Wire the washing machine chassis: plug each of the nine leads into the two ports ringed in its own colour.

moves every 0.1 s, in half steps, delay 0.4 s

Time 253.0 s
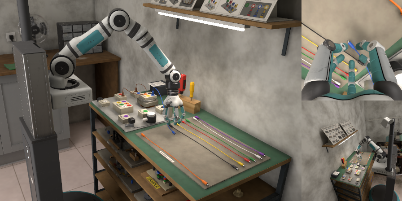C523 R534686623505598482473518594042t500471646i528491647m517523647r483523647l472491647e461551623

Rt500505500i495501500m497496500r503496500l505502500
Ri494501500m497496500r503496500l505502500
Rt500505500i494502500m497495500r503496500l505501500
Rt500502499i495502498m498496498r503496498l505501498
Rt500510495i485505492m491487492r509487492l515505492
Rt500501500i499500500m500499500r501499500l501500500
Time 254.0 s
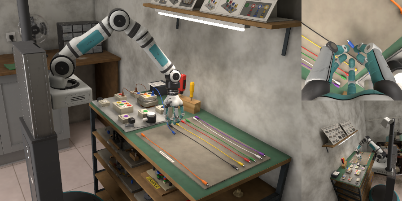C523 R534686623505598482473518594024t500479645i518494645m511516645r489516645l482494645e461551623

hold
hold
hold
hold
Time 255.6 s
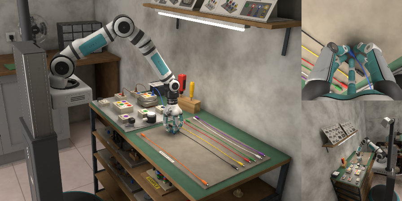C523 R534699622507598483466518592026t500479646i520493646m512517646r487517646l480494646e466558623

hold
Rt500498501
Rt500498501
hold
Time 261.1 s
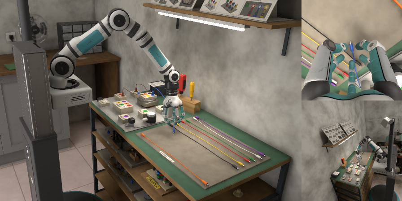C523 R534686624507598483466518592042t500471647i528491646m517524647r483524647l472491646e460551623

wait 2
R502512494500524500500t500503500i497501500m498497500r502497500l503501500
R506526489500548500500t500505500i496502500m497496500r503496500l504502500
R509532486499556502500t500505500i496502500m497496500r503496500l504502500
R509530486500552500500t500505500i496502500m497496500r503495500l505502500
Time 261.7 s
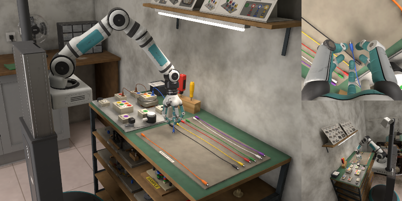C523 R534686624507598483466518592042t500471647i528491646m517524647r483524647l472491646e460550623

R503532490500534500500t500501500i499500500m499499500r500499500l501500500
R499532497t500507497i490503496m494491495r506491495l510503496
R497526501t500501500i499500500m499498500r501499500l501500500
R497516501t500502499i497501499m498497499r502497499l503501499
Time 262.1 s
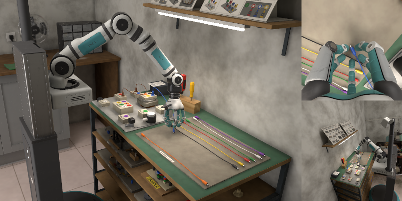C523 R535691622500598482497518598033t500476647i524492646m514520647r486520647l476493647e464555623

R492508499t500506497i491503496m495492496r506492496l509503496
R487502500t500499501i501500501m501502501r499501501l499499501
R483498501i502499502m502503502r498503502l497499502
R481496500m502506503r498507503
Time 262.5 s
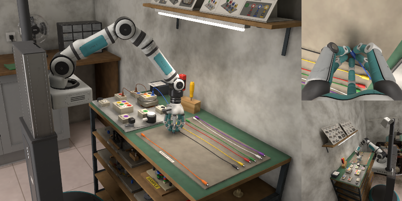C523 R535698622498598482507519598023t500480646i519494645m511515645r489516645l481494645e468561623

R487488500
R494478500t500499500
R498468508r500501500
R499464516r500499500
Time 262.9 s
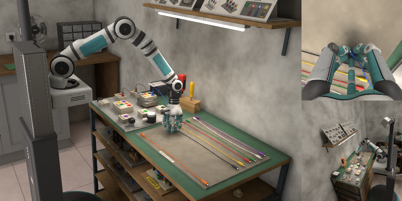C523 R533698622498598482507518598024t500480646i519494646m512516646r488515646l481494646e467561623

R501462523
R500464521
R500476513
R499490504
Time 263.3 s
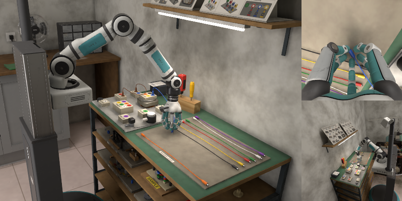C523 R532694623498598482507518598028t500479646i520493647m513518647r487519647l480493647e465557623

hold
hold
hold
R506520495501510498500
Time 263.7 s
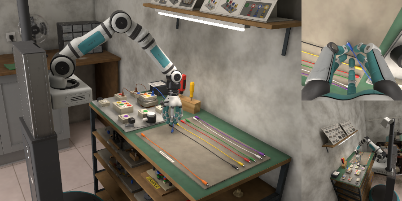C523 R532688627498598482507519598027t500479646i520493647m513518647r487518647l480493647e462554625

R513540492501520498500
R511544493501516498500
R505534497
R498524499
R498516499
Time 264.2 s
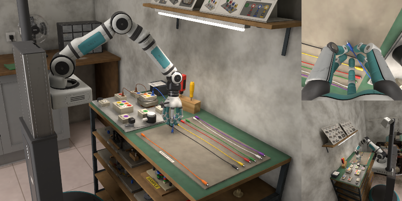C523 R533691626498598482511518598027t500479646i520493647m513518647r487518647l480493647e463555625

R498510499
R499506497
R497502495
R498502493
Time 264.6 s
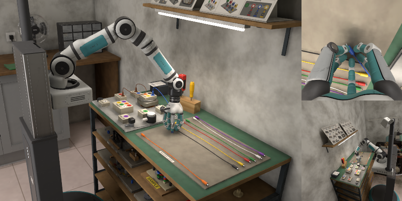C523 R534698626498598482516518597027t500479646i520493647m513518647r487518647l480493647e467561625

R498502493
R496502492
R496502492t500498502
Rt500497502
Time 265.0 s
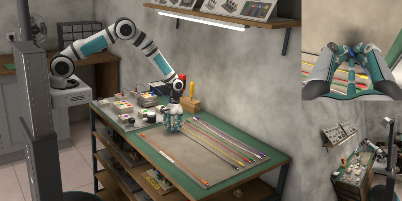C523 R534699625498598482516518597027t500480646i520493647m513518647r487518647l480493647e468562625

hold
hold
R497500497t500499501i497501500m497496500r503496500l503501500
R497500495i495502500m496495500r503495500l505502500
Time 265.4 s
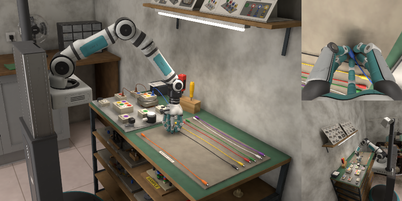C523 R534699624498598482516518597027t500480646i520493647m513518647r487518647l480493647e468562624

R498500493t500499500m496495499r504495499
R498500493i495502500m496494499r504495499l505502500
R496500492i495502500m498497500r504495500l505502500
R497498495i495502500m500499500r500499500l505501500
R499496497i494502500l506502500
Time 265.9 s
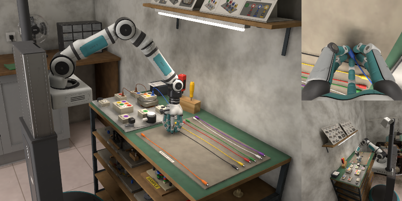C523 R534699624498598482516518597023t500480646i518494647m511516647r489515647l481494647e468562624

R498494499i499500499l506502499
R498492499t500512494i481506487m488483488r513483488l519506487
R498490499t500525484i465511469m478470471r523469470l534510469
R498488499t500532476i456513453m473463455r527463454l542513452
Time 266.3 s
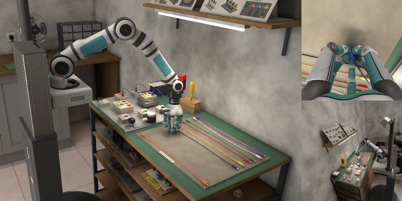C523 R534699623498598482516518597017t500479646i513496647m509512647r492511647l487496647e468562623

R498484499t500527479i457514453m475467458r525466458l541515453
R498478499t500526480m476468460r524468460
R498470499t500524482i459513457m478470464r522470464l538514460
R498462499t500519487i463511466m481474473r519474473l533512469
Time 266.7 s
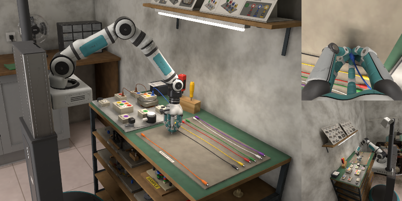C523 R534698623498598482516518597007t500485643i512497647m506508645r494507645l490496647e467561623

R498460499t500517489i466510470m482476476r518476476l531511472
R498472499m483476476r517476476l532512471
R498490499
hold
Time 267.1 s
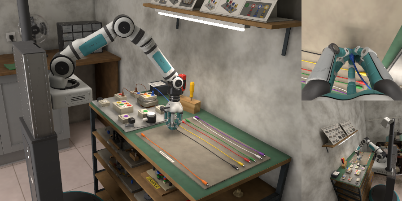C523 R534694623498598482516518597005t500486643i511497646m506507644r495506644l490497646e466558623

hold
hold
hold
Ri465511469
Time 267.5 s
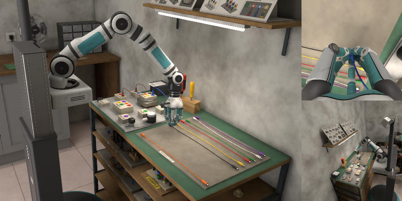C523 R534688623498598482516518597005t500485643i511497646m505507644r495506644l490496646e464555623

hold
hold
R493464515500502500500
R488428532500506500500
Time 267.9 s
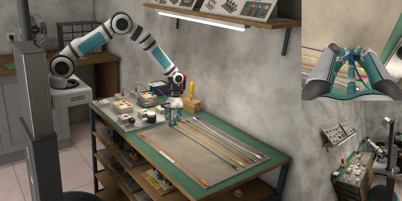C523 R534689623498598482516518597005t500485643i511497646m506507644r495506644l490496646e464555623

R485400546501514496500t500519487i463511466m482474474r518474474l534513468
R481390553504520493500t500520486i462512463m481473471r519473471l536513465
R479386560509526490500t500523483i459513457m479470466r521470466l538514459
R476390564512530487500t500526480i457514451m477468461r523468461l541515454
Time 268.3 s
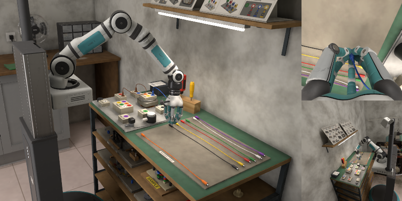C523 R533684625498598482517518597005t500485643i511497646m506507644r495506644l490496646e462554623

R472396569515534486500
R469400576519536485500m478468461
R465408583521538486500l540514455
R461418588521540486500
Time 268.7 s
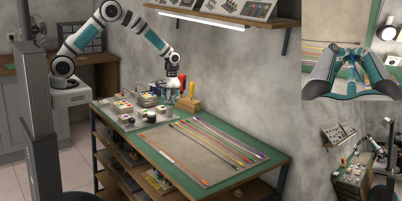C523 R529661637501599487533512593005t500485643i511497646m505507644r495506644l490496646e450541625

R455434597521542488500
R446450603521544492500
R441468607518546495500
R436482608515546499500
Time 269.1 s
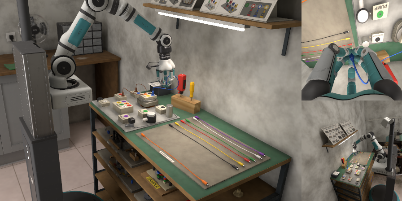C523 R523641654510599498558495581004t500486643i511497646m505507644r495506644l490496646e434530626

R434496609511546499500
R433508607508548501500
R434520607504548499500t500525481i456512452l540515456
R440528609501546496500
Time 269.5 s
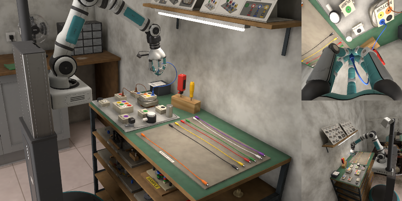C523 R513632674517598506578483560004t500486643i511497646m505507644r495506644l490496646e422524628

R446540609501546492500
R453548607499546489500
R460558605499544489500
R467568603498542487500
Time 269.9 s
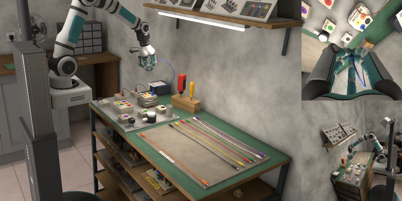C523 R499634698520598505593479529004t500486643i511497646m505507644r495506644l490496646e419525635

R475576599498538487500
R479580594500536487500
R478584588502532488500i457513451m479468462r522468462
R478590583504528489500t500526479i458513455m476468459r524468459l541514455
